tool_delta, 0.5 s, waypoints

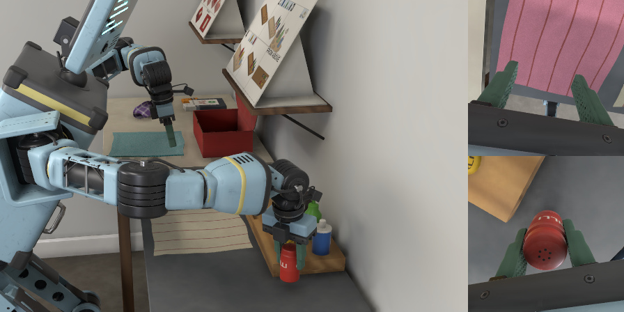R 133 725 1259, 8 99 13, 82 0 -57, 41. L -186 651 1859, 17 98 4, 17 1 -99, 66. Base. Camera 798, 0 35 93, 100 -1 0

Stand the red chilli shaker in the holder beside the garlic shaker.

R560429428500500499491 L500500500 B500500500
